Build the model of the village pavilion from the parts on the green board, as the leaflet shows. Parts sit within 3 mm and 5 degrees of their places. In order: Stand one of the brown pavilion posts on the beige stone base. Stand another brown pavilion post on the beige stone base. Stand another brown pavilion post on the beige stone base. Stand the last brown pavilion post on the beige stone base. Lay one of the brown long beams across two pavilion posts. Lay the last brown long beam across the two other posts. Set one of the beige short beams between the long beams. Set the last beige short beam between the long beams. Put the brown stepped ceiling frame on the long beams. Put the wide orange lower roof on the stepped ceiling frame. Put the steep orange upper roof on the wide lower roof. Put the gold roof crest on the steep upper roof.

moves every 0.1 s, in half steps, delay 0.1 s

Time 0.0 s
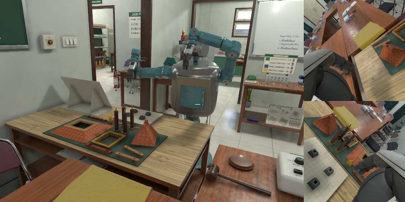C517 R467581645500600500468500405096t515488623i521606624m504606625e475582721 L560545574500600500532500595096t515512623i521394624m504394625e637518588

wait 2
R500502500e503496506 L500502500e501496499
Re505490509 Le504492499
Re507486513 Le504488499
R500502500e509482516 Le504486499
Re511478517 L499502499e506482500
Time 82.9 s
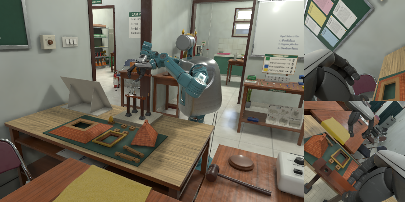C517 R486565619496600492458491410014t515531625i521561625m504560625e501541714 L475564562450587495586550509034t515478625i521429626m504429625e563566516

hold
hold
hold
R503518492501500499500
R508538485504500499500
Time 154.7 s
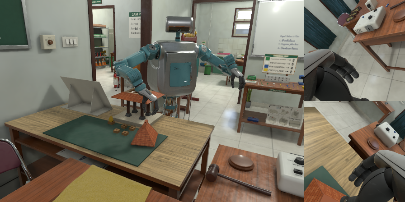C517 R500605520494600506596508471033t515523624i521571626m504571626e454550587 L660584606504600492457508590045t515483624i521423625m504423626e675566694

R480542494493484493500
R490526495
R499510499499498499500
hold
hold
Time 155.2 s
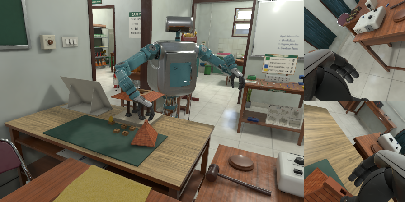C517 R496613518500600500599500483033t515523624i521571626m504571626e456554586 L660584606504600492457508590045t515483624i521423625m504423626e675566694

R500514500t500502501i500496500m500496500
R500530500500498503500t500502500i500498499m500498499
R501538501t500506499i500495499m500497499
R501534501t500504500i500498500m500498500
R499522501t500503500i500498500m500498500
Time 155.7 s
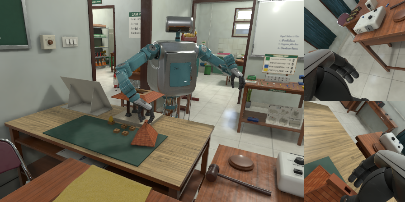C517 R496618518499600500599501484028t515525624i521568625m504568625e458556586 L660584606504600492457508590045t515483624i521423625m504423626e675566694

R500508500t500499500i500500501
Rt500501500i500499500
Rt500506499i500496499m500498499
Rt500504500i500495500m500495500
Rt500503500
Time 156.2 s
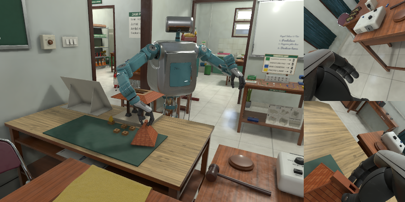C517 R496620518499600500599501484019t515530624i521564625m504565625e459558586 L660584606504600492457508590045t515483624i521423625m504423626e675566694

Rt500502501i500497501
Rt500502500i500495500m500495500
Rt500503500i500496500m500495500
Rt500501500i500498499m500499500
Rt500506498i500496498m500500499
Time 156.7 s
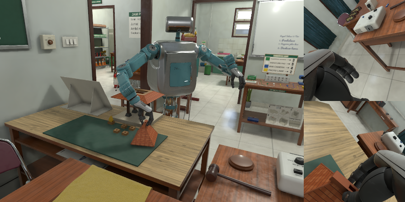C517 R496620518499600500599501484014t515531625i521560626m504560626e459558586 L660584606504600492457508590045t515483624i521423625m504423626e675566694

Rt501510497i500494497m500499498
Rt501511497i499493498
Rm500497499
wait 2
R500496500
R500490500
R500482500
R501476499
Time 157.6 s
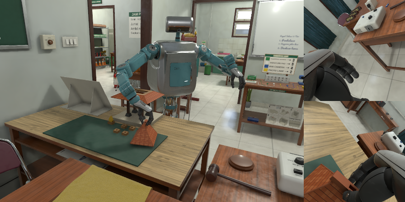C517 R496619518499600500599501484012t515533624i521560626m504561625e458557586 L660584606504600492457508590045t515483624i521423625m504423626e675566694

R501474499
R500474500
hold
hold
R500498500
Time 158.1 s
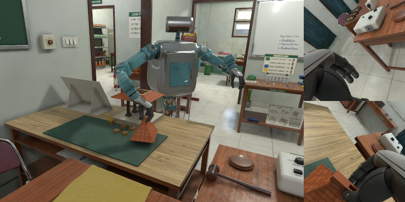C517 R496614518499600500599501484012t515533624i521560626m504561625e457555586 L660584606504600492457508590045t515483624i521423625m504423626e675566694

hold
R504496502
R517482509500494497500e493490501
R532466517499486496500e492486500
R549448526499478493500e493484498
R563434534499472490500
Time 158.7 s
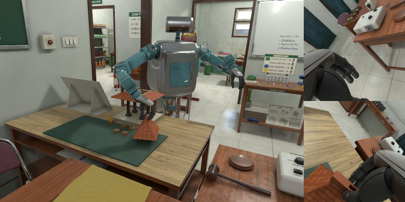C517 R499611520501600500599499489012t515533624i521560626m504561625e456554586 L660584606504600492457508590045t515483624i521423625m504423626e675566694

R568428540499468490500
R567426545499466490500
R564426550499464490500
R558428556499464493500
R550432562500464494500
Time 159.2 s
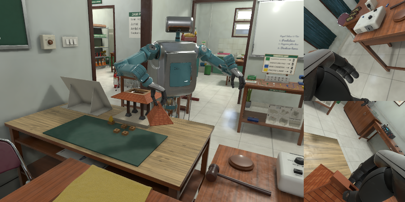C517 R517592531509600500598491518012t515533624i521560626m504561625e456550585 L660584606504600492457508590045t515483624i521423625m504423626e675566694

R545436568499464496500
R535440572499462499500
R527444576500462500500
R520450577499462501500
R510456578500462503500
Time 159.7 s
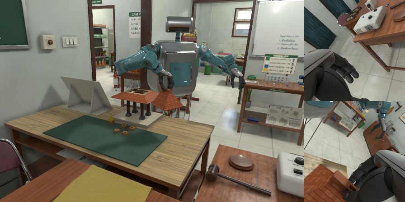C517 R527575550511599501586490550012t515533624i521560626m504561625e457548583 L660584606504600492457508590045t515483624i521423625m504423626e675566694

R502460578500464506500e497484497
R496464578498464507500e497482497
R493466578498464507500
R491468575498464507500
R492476562498470507500
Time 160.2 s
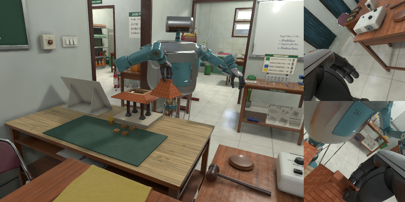C517 R527565571505600502564496577012t515533624i521560626m504561625e456544583 L660584606504600492457508590045t515483624i521423625m504423626e675566694

R493484545500480506500t500509497
R496490523501490504500
R498496507501496501500
hold
hold
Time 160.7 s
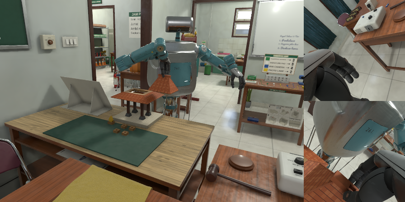C517 R525561581501600501551499586012t515533624i521560626m504561625e457543581 L660584606504600492457508590045t515483624i521423625m504423626e675566694

hold
B494496501
B484489502
B473481504
B463474505
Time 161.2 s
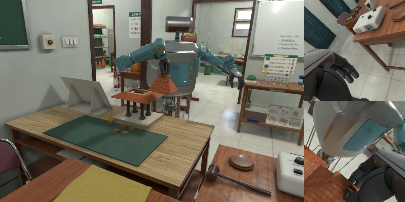C517 R523561582500600501550499586012t515533624i521560626m504561625e455543583 L658585607503600493457508590045t515483624i521423625m504423626e672566696

B456469506
B452466507
B451465508
B453467508
B457470507
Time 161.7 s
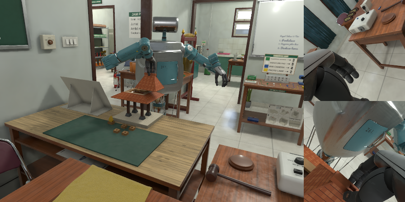C517 R499561596501600501548499588012t515533624i521560626m504561625e431543595 L633584625504600492454508589045t515483624i521423625m504423626e645566713

B463474505
B472480504
B482488503
hold
hold
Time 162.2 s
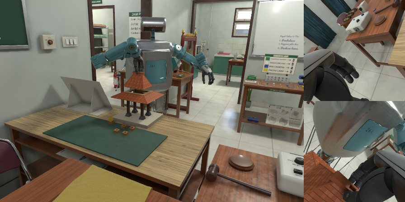C517 R480561606501600501547499588012t515533624i521560626m504561625e413543603 L613584637504600492453509588045t515483624i521423625m504423626e625566726

hold
hold
hold
hold
hold
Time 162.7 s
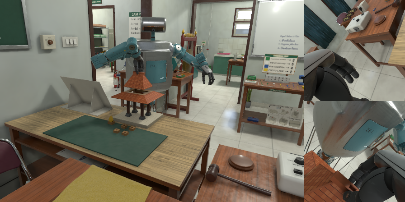C517 R481561606501600501547499589012t515533624i521560626m504561625e413543603 L614584637504600493453508588045t515483624i521423625m504423626e625566726

R507508499501500499500
R510518499503502497500
R510524499
R506524500
R503514500
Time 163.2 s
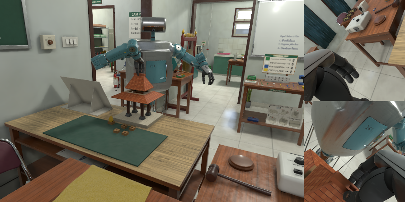C517 R483565606502600502547497588012t515533624i521560626m504561625e413545604 L614584637504600493453508588045t515483624i521423625m504423626e625566726

R500504500
hold
hold
R499500499503500500500
R497502500
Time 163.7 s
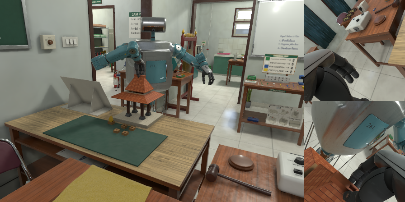C517 R483567606502600502547497588012t515533624i521560626m504561625e413546604 L614584637504600493453508588045t515483624i521423625m504423626e625566726

R497506500503500500500
R500506500
R500508500
R500508500
R500510500
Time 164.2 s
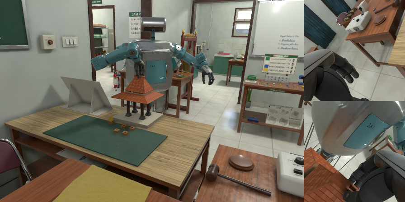C517 R483568606502600504547495588012t515533624i521560626m504561625e413546605 L614584637504600493453508588045t515483624i521423625m504423626e625566726

R500510500
R500508500
hold
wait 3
R500496497
R501488499
